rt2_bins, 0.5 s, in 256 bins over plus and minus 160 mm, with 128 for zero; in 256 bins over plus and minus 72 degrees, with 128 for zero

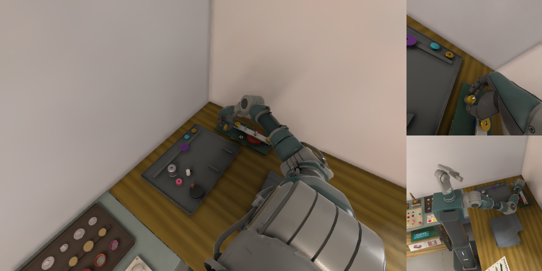R 475 -598 39, 1 -2 -100, 100 -8 2, 26, tips 15 26 125, 24 67 126, 6 67 125, -10 41 61, -22 40 57. Base. Head -46 48. Camera 107 -63 683, 47 -48 -75, -72 -70 0

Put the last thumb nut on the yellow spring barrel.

0 128 128 133 128 128 128 187 128 128 128 128 128 128 128 128 128 128 129 130 128 127 129 128 128 128 128 128
